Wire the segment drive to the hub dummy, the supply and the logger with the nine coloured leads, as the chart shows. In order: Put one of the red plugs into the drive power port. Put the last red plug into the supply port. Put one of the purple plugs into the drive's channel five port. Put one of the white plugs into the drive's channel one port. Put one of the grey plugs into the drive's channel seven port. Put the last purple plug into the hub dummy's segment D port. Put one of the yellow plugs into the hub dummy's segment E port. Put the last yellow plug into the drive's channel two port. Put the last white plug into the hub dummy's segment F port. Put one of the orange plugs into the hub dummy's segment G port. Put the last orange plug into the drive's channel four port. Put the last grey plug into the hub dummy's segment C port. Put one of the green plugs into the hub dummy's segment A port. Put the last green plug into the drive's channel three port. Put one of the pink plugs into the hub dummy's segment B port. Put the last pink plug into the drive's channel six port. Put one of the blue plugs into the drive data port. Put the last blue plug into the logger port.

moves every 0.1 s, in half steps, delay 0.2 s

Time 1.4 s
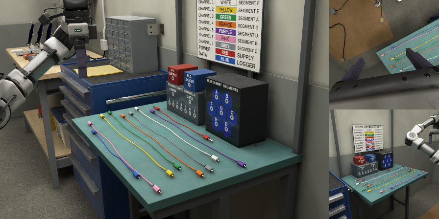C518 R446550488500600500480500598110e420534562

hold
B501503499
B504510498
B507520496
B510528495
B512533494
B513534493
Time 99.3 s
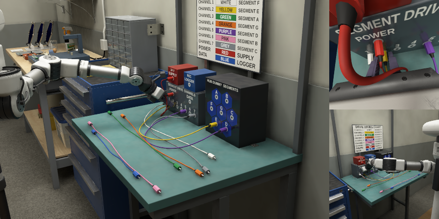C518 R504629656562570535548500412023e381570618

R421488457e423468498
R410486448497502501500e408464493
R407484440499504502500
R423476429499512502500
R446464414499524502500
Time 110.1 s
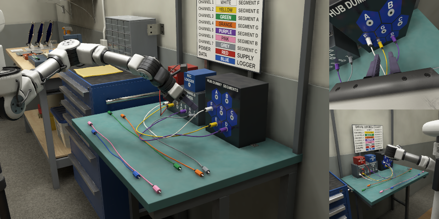C518 R525605570569571515521500402023e408554606

R495512429499538502500
R497512428500538500500
R500514427498538499500
R500514427498538499500
R502516428500538500500
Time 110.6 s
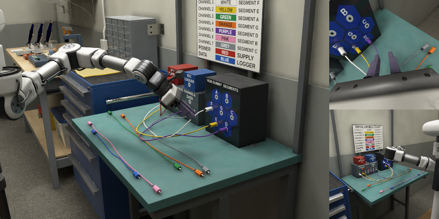C518 R523607551570571491487501401023e408558607

R502516428500538500500
R503516426500538500500
R502516428500536500500
R502518428500536500500
R501522429499538502500
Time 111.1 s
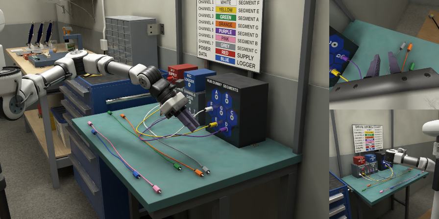C518 R524611532563571468454500411023e414564606

R500524431499538502500
R498528435500538500500
R495534442501536498500
R490544453500532500500
R486548469500526500500
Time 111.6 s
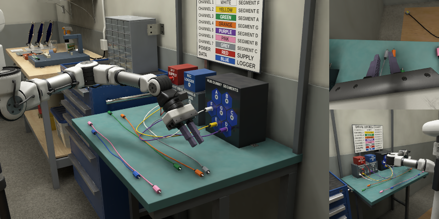C518 R524618513548571448427500432023e424574600

R486546482500520500500
R489534495500512500500
hold
R500504500
R500500500
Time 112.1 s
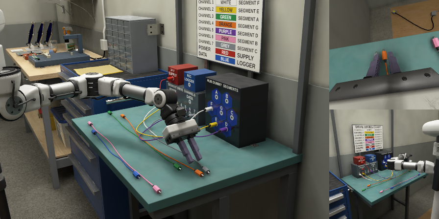C518 R521629507537571440415500447023e427585598

hold
R502506496
R509516486500502500500
R513528482
R510536485
R506534492
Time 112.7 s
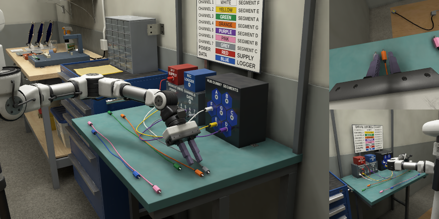C518 R521630506537571440415500447023e428586597

R502526496
R500518500
hold
R500504500500500500477
hold
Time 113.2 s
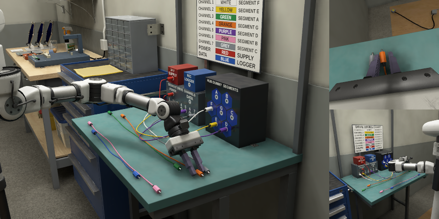C518 R523637504537571440415500448023e430590595

hold
hold
hold
hold
R507482503500492500500
